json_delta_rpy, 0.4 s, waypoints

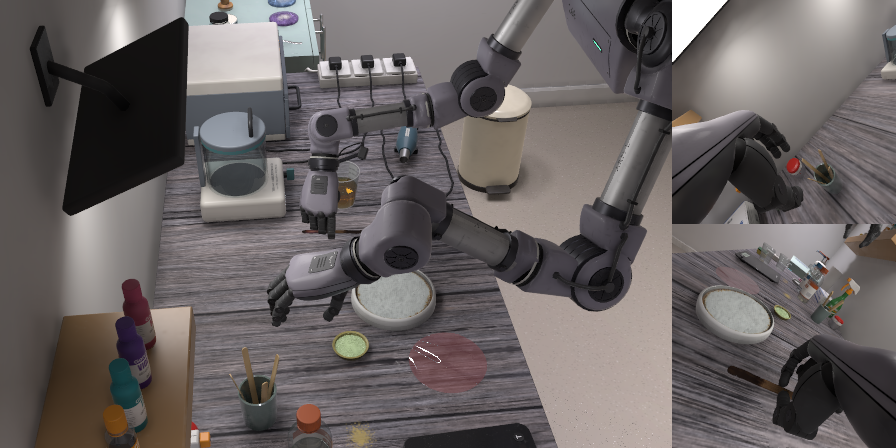R 497 -131 50, -1 2 -100, 21 98 2, 0, tips 16 35 109, 21 54 110, 5 44 65, -12 41 58, -27 39 53. L 569 329 304, 15 -7 -99, -94 29 -16, 48, tips 15 -15 124, 23 -79 126, 5 -78 125, -14 -78 122, -35 -82 109. Base. Camera 605 1150 1154, -7 -76 -64, -99 10 -1

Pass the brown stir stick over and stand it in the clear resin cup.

{"right": {"position": {"x": 14.4, "y": 35.4, "z": 44.8}, "rotation": {"roll": 7.3, "pitch": 8.1, "yaw": -5.6}, "thumb": {"thumb_x": 1.0, "thumb_y": 4.2, "thumb_z": -1.8}, "index": {"index_x": 0.0, "index_y": -4.0, "index_z": -2.7}, "middle": {"middle_x": 0.0, "middle_y": 1.0, "middle_z": -1.0}, "ring": {"ring_x": 0.0, "ring_y": 1.0, "ring_z": -1.0}, "little": {"little_x": 0.0, "little_y": 1.0, "little_z": -1.0}}, "left": {"position": {"x": -14.4, "y": -57.7, "z": -0.8}, "rotation": {"roll": -1.2, "pitch": -5.3, "yaw": -10.4}, "grip": 0.42, "thumb": {"thumb_x": 0.0, "thumb_y": -3.7, "thumb_z": 0.0}, "index": {"index_x": -0.1, "index_y": 6.6, "index_z": -0.2}, "middle": {"middle_x": 0.0, "middle_y": 4.0, "middle_z": 0.0}, "ring": {"ring_x": 0.4, "ring_y": 4.1, "ring_z": -0.1}, "little": {"little_x": 1.2, "little_y": 6.8, "little_z": 0.0}}}
